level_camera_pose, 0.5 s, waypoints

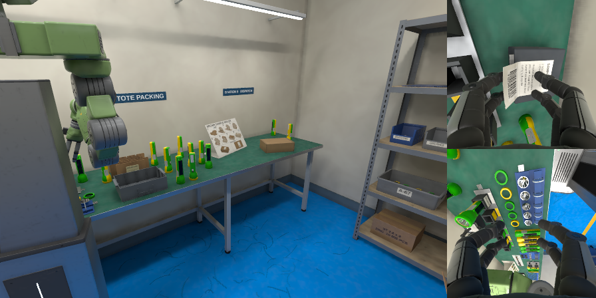R -744 360 987, -37 92 -9, 46 10 -88, 55, tips 18 -36 146, 18 36 147, -18 36 147, -18 -36 147. L -1112 558 1152, -14 96 26, -44 -30 85, 38, tips 19 29 146, 18 -26 146, -18 -26 146, -18 26 146. Base. Camera 654, 0 32 95, 100 1 0
R314590497463592491546510412055t500500500i500500500m500500500r500500500 L222639538486596526456470585038t500500500i500500500m500500500r500500500 B500500500

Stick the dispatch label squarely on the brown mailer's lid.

R314590497463592491546510412056i500502500m500501500 L222639537487596526456471585026t500493501i500506501m500507501r500493501
